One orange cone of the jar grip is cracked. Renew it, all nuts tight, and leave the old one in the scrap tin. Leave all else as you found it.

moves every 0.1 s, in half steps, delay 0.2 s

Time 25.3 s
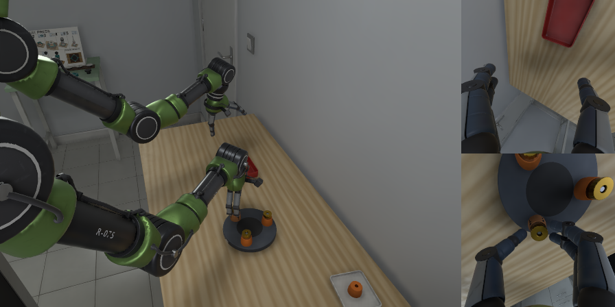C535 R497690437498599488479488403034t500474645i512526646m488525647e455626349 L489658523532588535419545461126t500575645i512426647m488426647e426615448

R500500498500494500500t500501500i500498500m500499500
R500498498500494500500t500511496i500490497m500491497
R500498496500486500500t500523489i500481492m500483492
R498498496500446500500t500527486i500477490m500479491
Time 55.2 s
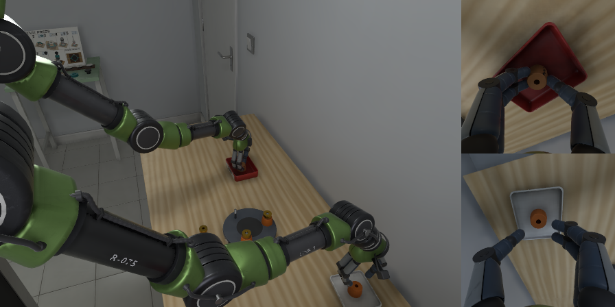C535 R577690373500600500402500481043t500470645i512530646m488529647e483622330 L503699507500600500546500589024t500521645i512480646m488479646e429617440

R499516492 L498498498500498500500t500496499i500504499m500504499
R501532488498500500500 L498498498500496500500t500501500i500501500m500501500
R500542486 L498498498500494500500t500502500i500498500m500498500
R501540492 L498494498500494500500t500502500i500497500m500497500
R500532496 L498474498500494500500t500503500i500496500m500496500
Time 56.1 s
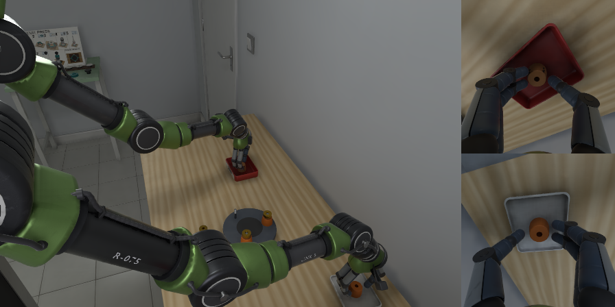C535 R577699372500600499402500481043t500470645i512530646m488529647e485620331 L503696508500600500542500591033t500526645i512475646m488475647e429618440

L470440517500494500500
L455442529500492500500
L442440539
L429438548500494500500
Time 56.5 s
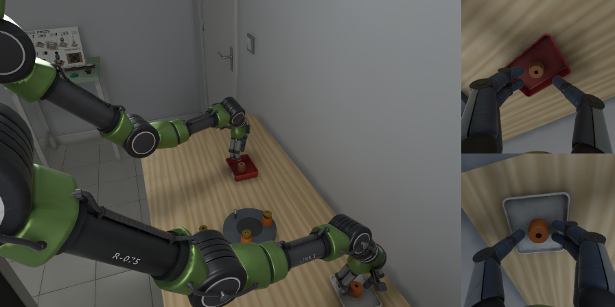C535 R577699371500600499402500481043t500470645i512530646m488529647e485620331 L500685509500600500538500592045t500532645i512469646m488469647e426621439

L425438549500494500500
L436448541500494500500
L455462529
L473480515500498502500
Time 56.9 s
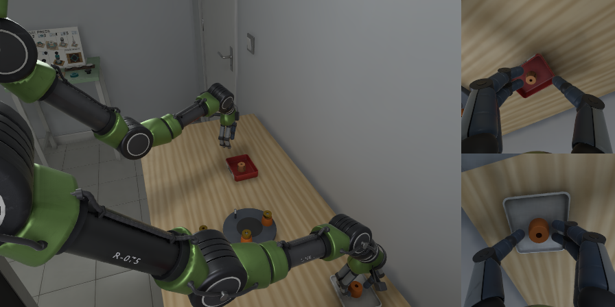C535 R577699372500600499402500481043t500470645i512530646m488529647e485620331 L489674517501600500535500594045t500532645i512469646m488469647e420623440

L489490505
hold
hold
R498498498502502500500t500504500i500496500m500496500
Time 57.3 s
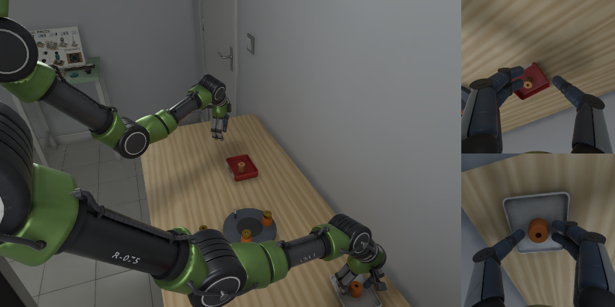C535 R577699372500600499402500481043t500470645i512530646m488529647e485620331 L483670521500600500533500594045t500532645i512469646m488469647e418623442

R498498498502504500500t500505500i500490500m500495500
R498498498502506500500t500505500m500495500
R500498498500506500500t500505500i500496500m500495500
R500498498500506500500t500505500i500497500m500495500
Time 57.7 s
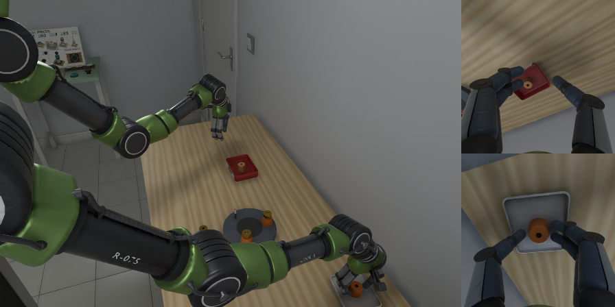C535 R577699372500600500402500482037t500472645i512526646m488527647e485620331 L483669521500600500533500594045t500532645i512469646m488469647e418623442

R498498498500506500500t500501500i500499500m500499500
R498498498500506500500t500504499i500495499m500498499
R498498498500506500500t500506497i500493498m500496498
Rt500504498i500495499m500497499
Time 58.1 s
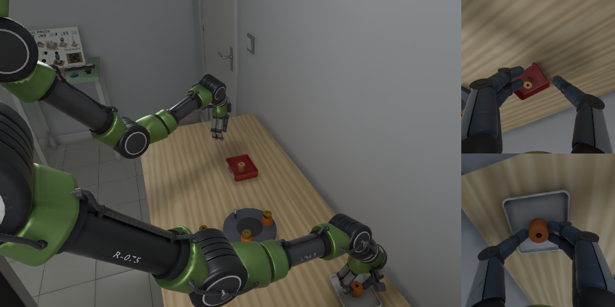C535 R577699372500600500401500485028t500477646i512522647m488522647e485620331 L483669521500600500533500594045t500532645i512469646m488469647e418623442

R498494498500506500500t500504499i500495499
R496470498500510500500t500505499i500494498m500497499
R494442501500514500500t500506499i500493498m500496499
R487422507500516500500
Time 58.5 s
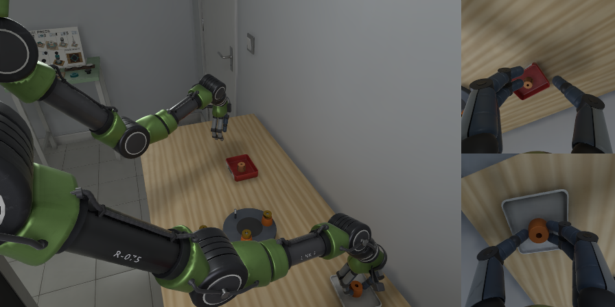C535 R577699372500600500401500488027t500477645i512521647m488521646e485620331 L483669521500600500533500594045t500532645i512469646m488469647e418623442

R477418515500516500500i500493498
R463428526500516500500t500507498i500492498m500495499
R450442536500516500500t500509498i500491498
R435460549500516500500t500510497i500490497m500494499
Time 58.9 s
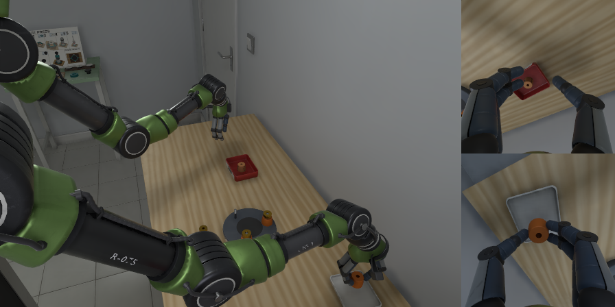C535 R576688373500600500400500497026t500478645i512520646m488520646e482622331 L483669521500600500533500594045t500532645i512469646m488469647e418623442

R420476561500516502500
R402488577500516502500
R385494589498516502500t500509497
R376498598498516500500
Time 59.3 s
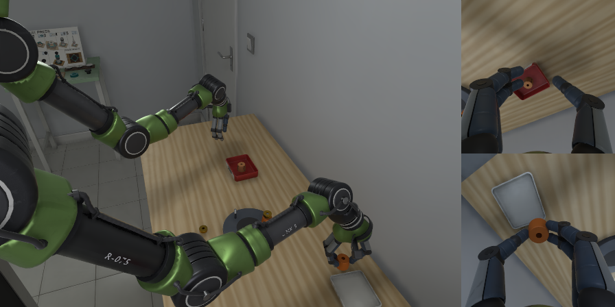C535 R565680381501600501400500507025t500478645i512520647m488520646e475625333 L483669521500600500533500594045t500532645i512469646m488469647e418623442

R374498600500516500500
R374500598500516500500
R374498598500518502500
R374498598500518502500
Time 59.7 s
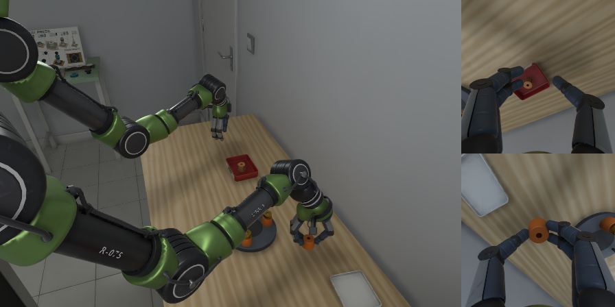C535 R545680398501600500401501517025t500478645i512520647m488520646e466627339 L483669521500600500533500594045t500532645i512469646m488469647e418623442

R374498600500516502500
R376500598500516500500
R378504596500516500500
R389508587500516502500
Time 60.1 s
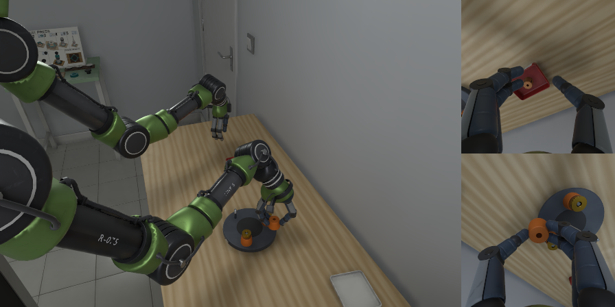C535 R523679415500600500404500527025t500478645i512520647m488520646e459626347 L483670521500600500533500594045t500532645i512469646m488469647e418623442

R403514573500516502500
R431514552500512502500
R453512531502510500500
R475508515
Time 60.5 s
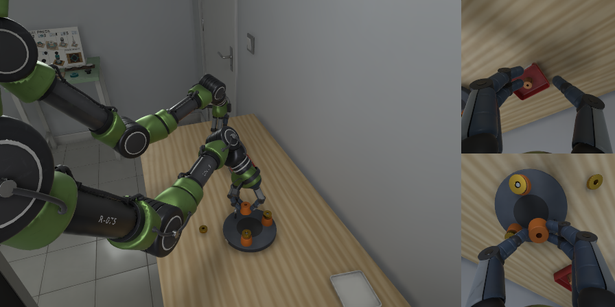C535 R503681431500600500407500537025t500478645i512520647m488520646e454621357 L483670521500600500533500594045t500532645i512469646m488469647e418623442

R489504505
R496500500500500502500
R498498498
hold
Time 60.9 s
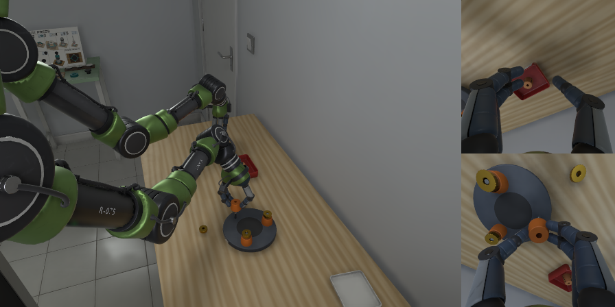C535 R497683436501600500409500541025t500478645i512520647m488520646e452619361 L483670521500600500533500594045t500532645i512469646m488469647e418623441

hold
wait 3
R500498496
R502498496
hold
